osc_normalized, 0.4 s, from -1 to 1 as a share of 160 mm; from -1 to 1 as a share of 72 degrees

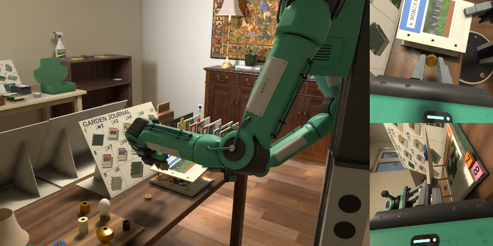R 375 -40 77, 98 20 -6, -4 -12 -99, 5. L 501 104 125, -14 -61 -78, -97 23 -1, 24. Base. Camera 131 1123 612, 26 -92 -29, -96 -28 3

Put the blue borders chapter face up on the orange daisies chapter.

[0.000, -0.001, -0.054, 0.000, 0.000, 0.000, 1.00, 0.000, 0.000, 0.000, 0.000, 0.000, 0.000, 0.99, 0.000, 0.000, 0.000]
